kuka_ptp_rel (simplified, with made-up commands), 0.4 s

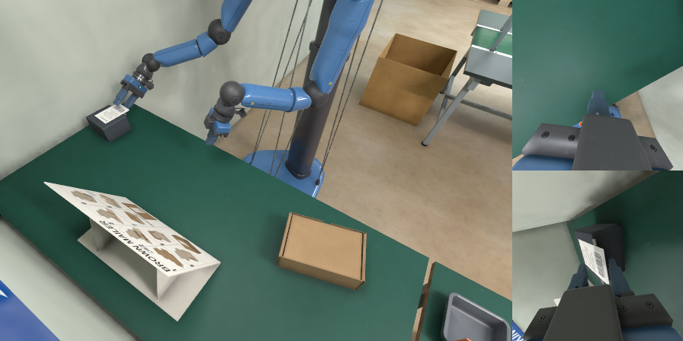R joints 19 25 51 59 -40 16, 722 -310 87, 81 30 -50, -47 -17 -87, 40. L joints -11 3 107 7 -89 2, 510 103 125, 32 -19 -93, -19 -97 13, 0. Torso joints 759. Base. Camera 786 772 841, -37 -51 -78, -84 54 5

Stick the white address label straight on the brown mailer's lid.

R: PTP_REL {A1 -0.01, A2 -0.05, A3 -0.01, A4 0.02, A5 -0.01, A6 -0.08}
R: GRIP(0.1)
L: PTP_REL {A1 0.04, A2 0.02, A3 -0.05, A4 0.02, A5 0.01, A6 -0.03}
